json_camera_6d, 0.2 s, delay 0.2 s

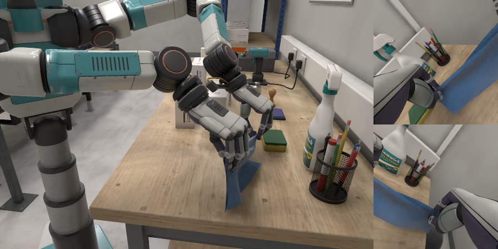R 91 74 555, 13 92 36, 88 6 -47, 0, tips 22 42 121, 21 57 122, 4 55 123, -12 56 119, -28 57 107. L 189 27 740, 6 92 39, -89 -13 44, 0, tips 21 -42 121, 21 -58 122, 4 -55 123, -13 -56 119, -28 -57 107. Camera 1319, 0 -91 -42
{"right": {"position": [0.091, 0.074, 0.555], "rotation": [0.454, -0.378, 0.807, 0.882, 0.063, -0.467], "gripper": 0.000, "thumb": [0.022, 0.042, 0.121], "index": [0.021, 0.057, 0.122], "middle": [0.004, 0.055, 0.123], "ring": [-0.012, 0.056, 0.119], "little": [-0.028, 0.057, 0.107]}, "left": {"position": [0.189, 0.027, 0.740], "rotation": [-0.455, 0.376, -0.807, -0.888, -0.129, 0.441], "gripper": 0.000, "thumb": [0.021, -0.042, 0.121], "index": [0.021, -0.058, 0.122], "middle": [0.004, -0.055, 0.123], "ring": [-0.013, -0.056, 0.119], "little": [-0.028, -0.057, 0.107]}}

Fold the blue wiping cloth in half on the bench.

{"right": {"position": [0.108, 0.074, 0.546], "rotation": [0.454, -0.378, 0.807, 0.882, 0.063, -0.467], "gripper": 0.000, "thumb": [0.022, 0.045, 0.120], "index": [0.021, 0.056, 0.122], "middle": [0.004, 0.055, 0.123], "ring": [-0.012, 0.056, 0.119], "little": [-0.028, 0.057, 0.107]}, "left": {"position": [0.209, 0.032, 0.729], "rotation": [-0.456, 0.376, -0.807, -0.888, -0.129, 0.442], "gripper": 0.000, "thumb": [0.021, -0.045, 0.120], "index": [0.021, -0.056, 0.122], "middle": [0.004, -0.055, 0.123], "ring": [-0.013, -0.056, 0.119], "little": [-0.028, -0.057, 0.107]}}
